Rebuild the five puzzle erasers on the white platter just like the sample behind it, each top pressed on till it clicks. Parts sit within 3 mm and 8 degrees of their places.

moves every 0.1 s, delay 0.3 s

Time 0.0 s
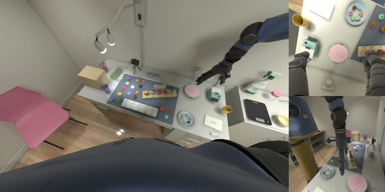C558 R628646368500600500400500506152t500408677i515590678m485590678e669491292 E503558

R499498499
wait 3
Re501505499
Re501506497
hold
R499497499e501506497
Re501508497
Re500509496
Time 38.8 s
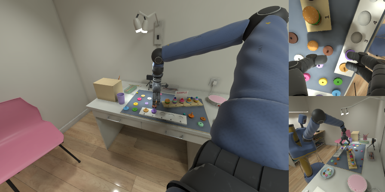C531 R523612411500600499496499400048t500464658i515534660m485534660e614491361 E463531

R513509546502482500500
R514510547502482500500
R512511544501485500500
R510511536501490499500
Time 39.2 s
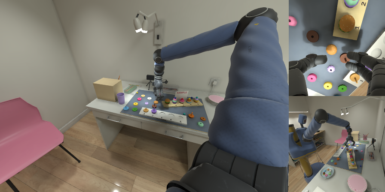C531 R528615430499600499522499403048t500464658i515534660m485534660e608490365 E463531

R507511525502494499500
R504509514
R502506505
hold
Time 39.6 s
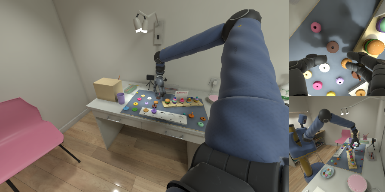C531 R533620449500600499543499410048t500464658i515534660m485534660e599491370 E463531

R500499499
hold
hold
R500505499
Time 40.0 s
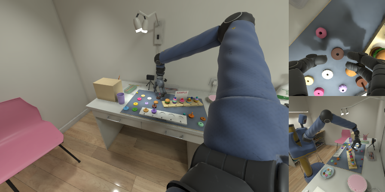C531 R535624453500600500545500411048t500464658i515534660m485534660e598492372 E463531

R500511499
R500515499
R500514499
R500510498
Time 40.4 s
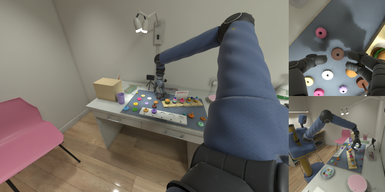C531 R535625453501600500545500411048t500464658i515534660m485534660e598492372 E463531

R500505498
hold
hold
Rt500504500i500496500m500496500
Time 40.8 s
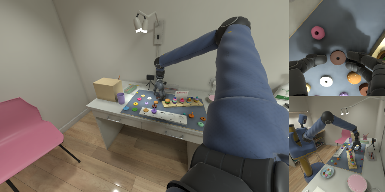C531 R535631453501600500545500411048t500464658i515534660m485534660e597495374 E463531

Rt500505500i500495500m500495500
Ri500495500m500495500
Rt500506500i500495500m500495500
Rt500505500i500495500m500495500
Ri500495500m500495500
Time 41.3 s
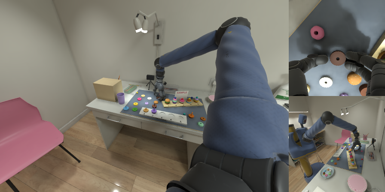C531 R535631453500600500545500411041t500467658i515531660m485531660e597496374 E463531

Rt500499500i500499500m500499500
Rt500501499i500498499m500498499
R500498499
R500494499t500503499i500498499m500497499
R499489498500501500500
R498480495500504500500e504500498
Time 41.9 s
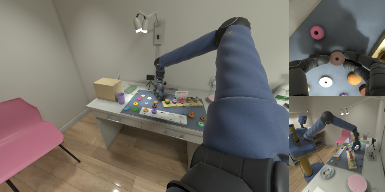C531 R535631453500600500545500411035t500470659i515527660m485527661e597496374 E463531

R495473491500507500500e506497495
R488471480500512500500e507493492
R481473468500515500500
R476480461500518500500
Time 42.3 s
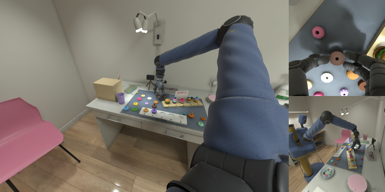C531 R534626452500600500541500409035t500470659i515527660m485527661e599495373 E463531

R475487458499519500500
R475493457499519500500
R474495458499519500500
R474496457499519500500
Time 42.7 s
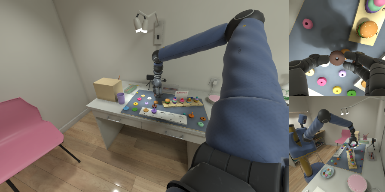C531 R526617439500600501519501402035t500470659i515527660m485527661e603491368 E463531

R474496456499519500500
R474497455499518500500e498503503
R474498456499516500500
R477501462499512501500
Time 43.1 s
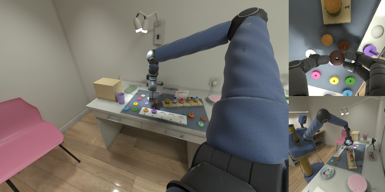C531 R515615421500600501491501400035t500470659i515527660m485527661e604490367 E463531

R481502470499508501500
R488504480
R494505489
R498504495
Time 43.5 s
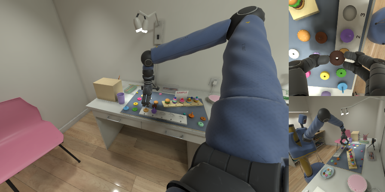C531 R505615405500600501471501404035t500470659i515527660m485527661e601489368 E463531

hold
hold
hold
R499500499
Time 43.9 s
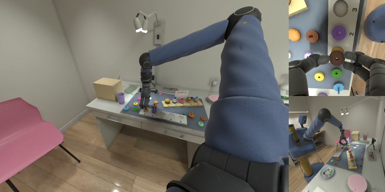C531 R503618400500600500469500405035t500470659i515527660m485527661e599489369 E463531

R499502498
R500504498
R500506499
R500508499
R500510499
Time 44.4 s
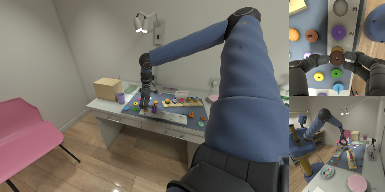C531 R502618400500600500469500405035t500470659i515527660m485527661e599489369 E463531

R500511498
R500511499
R500506499
hold
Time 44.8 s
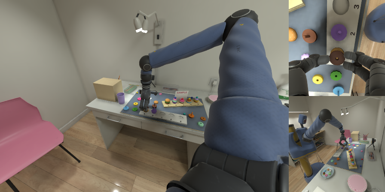C531 R503622400500600500469500405034t500470659i515527660m485527661e598491371 E463531

hold
Rt500502499m500498499
Rt500501500i500499500m500499500
Rt500499500i500501500m500501500
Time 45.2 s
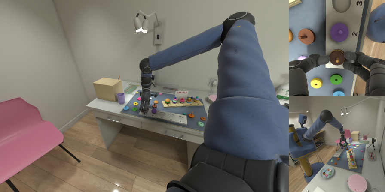C531 R503625400500600500469500405034t500470659i515527660m485527661e598492372 E463531

Rt500498500i500503500m500502500
Rt500496500i500504500m500504500
Rt500496500i500506500m500506500
Ri500504500
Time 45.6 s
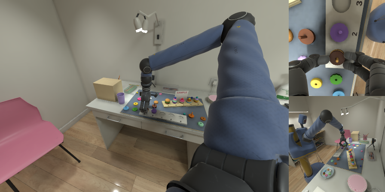C531 R503625400500600500469500405035t500470659i515527660m485527661e598492372 E463531

hold
hold
R499494499500501500500
R498489499500502500500
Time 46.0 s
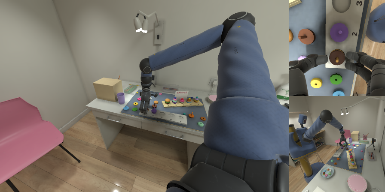C531 R503625400500600500469500405045t500466659i515533661m485533661e598492372 E463531

R492485501500505500500
R485485503501509500500t500498500i500502500m500501500
R477489506501512500500
R472495508500514500500t500498501e473498511
R470500509500515500500m500501500e470502514
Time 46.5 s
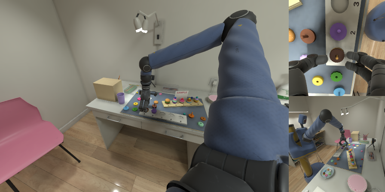C531 R501622401500600500465500406045t500466659i515533661m485534661e597491371 E463531

R470502509500516500500
R473503507500514500500
R477503506500510501500
R484504504501506501500
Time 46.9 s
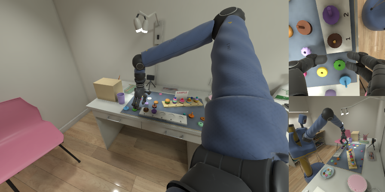C531 R490620404500600500448500415049t500464659i515535661m485534661e586488375 E463531

R490504502
R495502500
hold
R500498499500500500500
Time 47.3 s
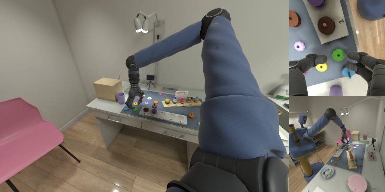C531 R481623407500600500435500424049t500463660i515535661m485535661e576488378 E463531

hold
hold
R500506498
R499513498
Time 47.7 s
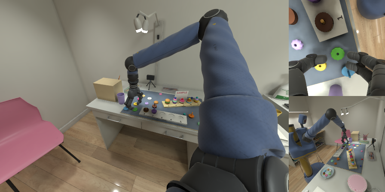C531 R480623408500600500434500424049t500463660i515535661m485535661e575489379 E463531

R499516498
R500514499
R500509499
R500505499
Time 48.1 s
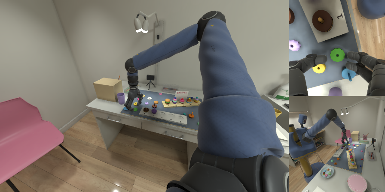C531 R479627407500600500435500424049t500463660i515535661m485535661e574490380 E463531

R500502498
hold
hold
Rt500504499i500496499m500496499
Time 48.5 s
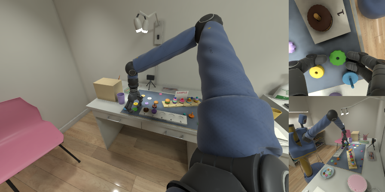C531 R479632407500600500435500424049t500463660i515535661m485535661e573492381 E463531

Rt500505499i500495499m500495499
hold
Rt500504500i500495500m500495500
Rt500506500i500495500m500495500
Ri500495500m500495500
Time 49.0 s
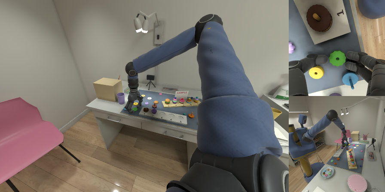C531 R479632407500600500435500424044t500466659i515532660m485532660e573492381 E463531

Rt500500499i500499500m500499500
Rt500502498i500498499m500498499
hold
R500495499t500503499i500498499m500497499
R500489499500499500500
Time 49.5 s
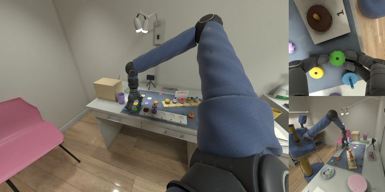C531 R479632407500600500435500424037t500469659i515529660m485529661e573492381 E463531

R501480499500496500500
R505474497500493500500e511492492
R514470494500488500500e521492489
R524472491500485500500
R533480489500483500500
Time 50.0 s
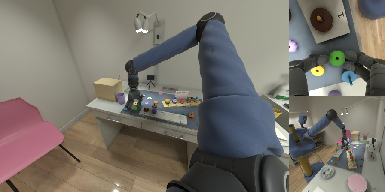C531 R480628407500600500436500423037t500469659i515529660m485529660e574490380 E463531

R537489488500483499500
R535495488500486499500
R529499489500489499500
R520502493500494499500
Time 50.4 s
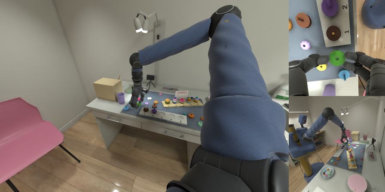C531 R489617405499600500453500412037t500469659i515529660m485529660e586487374 E463531

R511503495
R505501497
hold
R500498499
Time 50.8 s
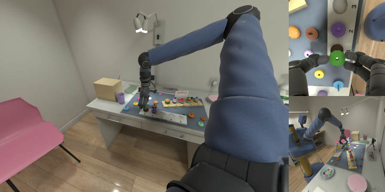C531 R501617401499600500469500405037t500469659i515529660m485529660e598488369 E463531

hold
hold
R500501499
R500503499
R500505499
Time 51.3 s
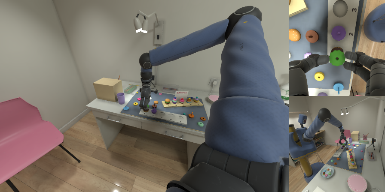C531 R503618400500600500468500405037t500469659i515529660m485529660e599489369 E463531

R500506499
R500506499
R500506499
R500506499
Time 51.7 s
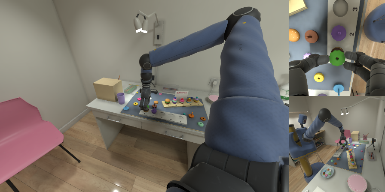C531 R503619400500600500468500405037t500469659i515529660m485529660e599489370 E463531

R500506498
hold
R499500499
hold
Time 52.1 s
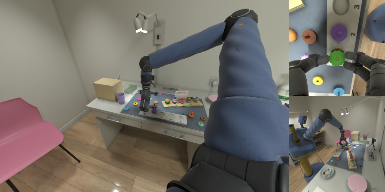C531 R503623401500600500468500405037t500469659i515529660m485529660e598490371 E463531

hold
Rt500502499m500498499
Rt500501500i500499500m500499500
Rt500499500i500501500m500501500
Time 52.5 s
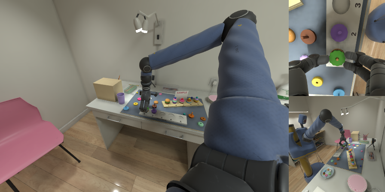C531 R503624400500600500468500405037t500469659i515529660m485529660e598491371 E463531

Rt500498500i500503500m500502500
Rt500496500i500504500m500504500
Rt500495500i500505500m500506500
Rm500504500
Rt500498500
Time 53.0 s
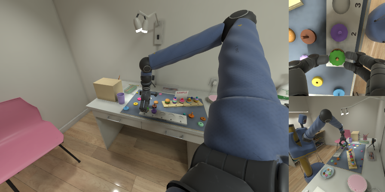C531 R503624400500600500468500405039t500468659i515530660m485530661e598491371 E463531

R500497498
R500493499
R498488499i500501500m500501500
R488485501
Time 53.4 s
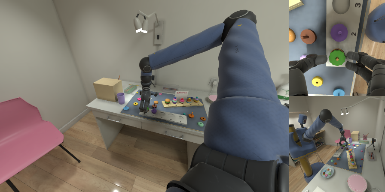C531 R503624400500600500468500405048t500464659i515534660m485534661e598491371 E463531

R477485504e481494505
R466489507
R458493509
R454496510
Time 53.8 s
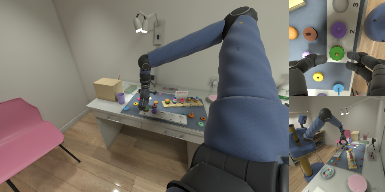C531 R499619401500600500469500405048t500464659i515535660m485535661e596489370 E463531

R454497510
R454499510
R455501509e459504513
R461503508e470517517
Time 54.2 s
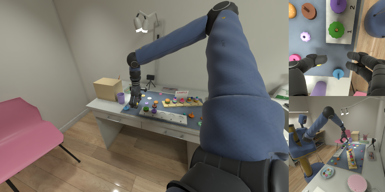C531 R482617405501600500468500405048t500464659i515535660m485535661e579484374 E463531

R470505506e480520516
R481506504e487515511
R489504501
R496502499
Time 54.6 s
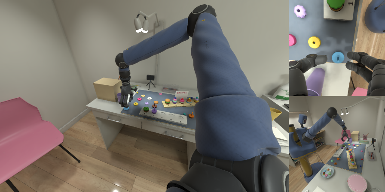C531 R465618409501600500468500405049t500464659i515535660m485535661e562485379 E463531

hold
hold
hold
R500504498
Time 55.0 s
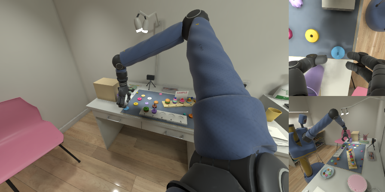C531 R460621410500600500468500405049t500464659i515535660m485535661e557488382 E463531

R500509497
R501513497
R501515498
R500514499
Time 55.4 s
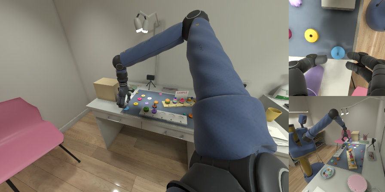C531 R460622410500600500468500405049t500464659i515535660m485535661e557489382 E463531

R500511499
R500506499
R500503498
hold
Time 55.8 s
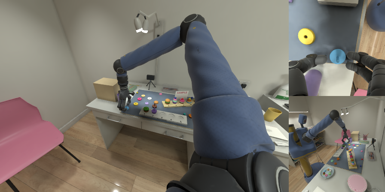C531 R461629410500600500468500405049t500464659i515535660m485535661e556492384 E463531

hold
R500499499t500504500i500496500m500496500
Ri500495500m500495500
Rt500504500
Rt500506500i500495500m500494500
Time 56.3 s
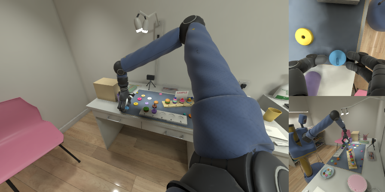C531 R461630410500600500468500405049t500464659i515535660m485535661e556493384 E463531

Ri500495500m500494500
Rt500505500i500495500m500494500
Rt500500499i500499499m500498499
Rt500502498i500498498m500498498
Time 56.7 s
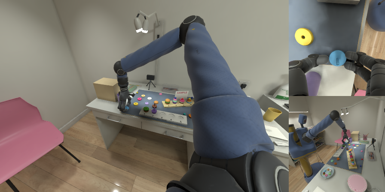C531 R461630410500600500468500405039t500469659i515530660m485530661e556493384 E463531

R500498499
R499494499t500503498i500498499m500497498
R501489499t500503499m500497499
R507483497
R515478494
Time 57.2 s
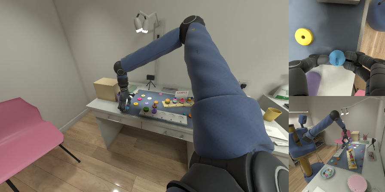C531 R461630410500600500468500405036t500470659i515528660m485528660e556493384 E463531

R528476490
R540478487e545498490
R548482486
R551486485
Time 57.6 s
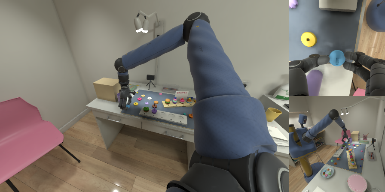C531 R464624409500600500468500405035t500470659i515528660m485528660e560490382 E463531

R551487484
R552487484
R552488484e556515483
R552488484e557519482
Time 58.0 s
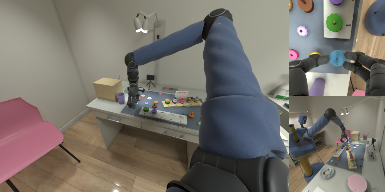C531 R482617404499600501468500405035t500470659i515528660m485528660e582489377 E463531

R553488484e556522480
R552488484
R550489485
R548489486
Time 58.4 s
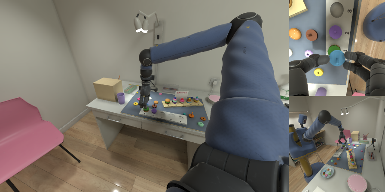C531 R504612397499600501468500405035t500470659i515528660m485528660e606494368 E463531

R540492488
R530495490e526518485
R524497492e518503484
R523498492e517498482
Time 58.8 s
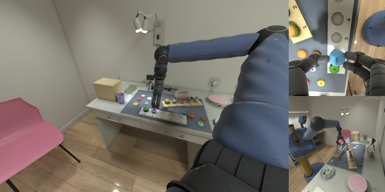C531 R526608392499600501468500405035t500470659i515528660m485528660e629506359 E463531

R523500492e518501482
R523506492e520508483
R523512493e520512484
R523515493e517507483
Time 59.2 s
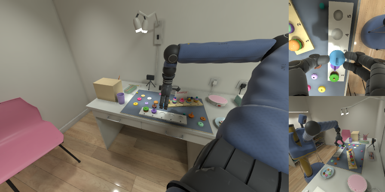C531 R537607388499600500468500405035t500470659i515528660m485528660e639511351 E463531

R518519494e510493484
R511523495e502480487
R506521496e497480492
R502514498e497487496
